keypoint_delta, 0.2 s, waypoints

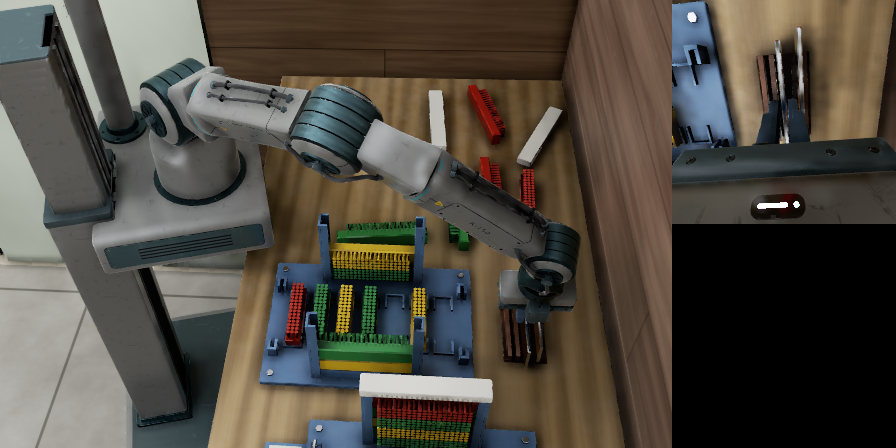R 267 1071 730, 1 98 21, 100 0 -8, 9. Base. Camera 1928, -3 75 66, 100 4 0

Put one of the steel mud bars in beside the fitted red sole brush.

R500509500496500500505499499 B500500500
